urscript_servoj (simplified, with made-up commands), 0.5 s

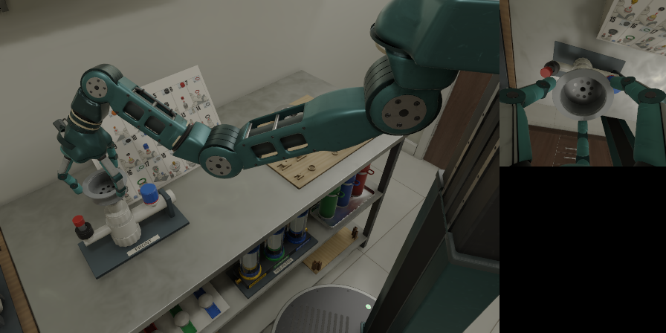R joints -4 55 73 22 -94 153, 657 83 226, -1 -1 -100, -77 -64 1, 95, tips 0 -55 152, 49 28 152, -48 28 152. Torso joints 654. Base. Camera 171 529 783, 21 -70 -68, -96 -27 -2
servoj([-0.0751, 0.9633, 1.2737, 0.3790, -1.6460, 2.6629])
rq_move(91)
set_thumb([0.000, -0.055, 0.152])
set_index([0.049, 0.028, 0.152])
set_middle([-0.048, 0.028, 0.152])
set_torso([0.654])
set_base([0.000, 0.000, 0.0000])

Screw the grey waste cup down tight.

servoj([-0.1078, 0.9284, 1.3402, 0.2006, -1.5975, 2.8915])
rq_move(119)
set_thumb([0.000, -0.053, 0.152])
set_index([0.045, 0.026, 0.153])
set_middle([-0.045, 0.026, 0.153])
set_base([0.000, 0.000, -0.0002])
